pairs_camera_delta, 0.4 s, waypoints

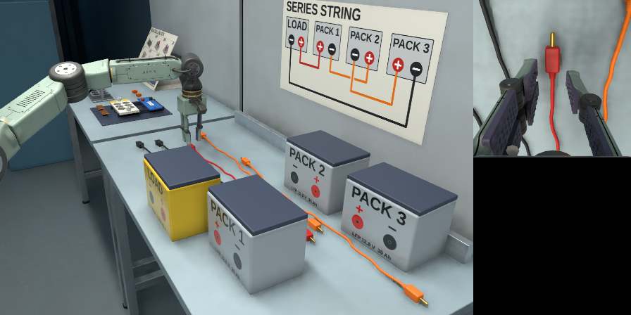R -150 -71 1400, -4 88 48, 85 -22 47, 30. Base. Camera 577, 0 -91 -42

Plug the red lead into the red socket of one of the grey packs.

position x=-1 y=+25 z=+13 | base forward=+0 left=+0 turn_left=+0.0
